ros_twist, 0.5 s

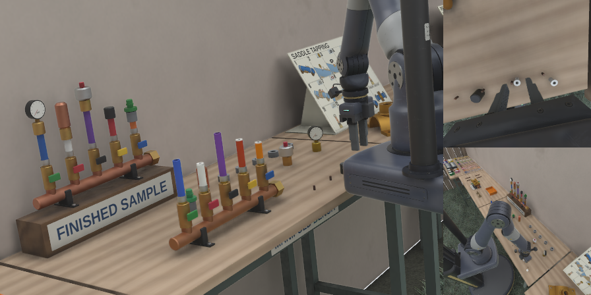R 375 -125 49, 0 0 -100, 25 -97 0, 38. Base. Camera -971 1297 562, 79 -57 -24, -60 -79 -13

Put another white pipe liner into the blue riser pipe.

twist: {linear: {x: -0.007, y: -0.001, z: -0.028}, angular: {x: 0.00, y: 0.00, z: 0.00}}
gripper: {position: 0.038}
cmd_vel: {linear: {x: 0.000, y: 0.000}, angular: {z: 0.000}}
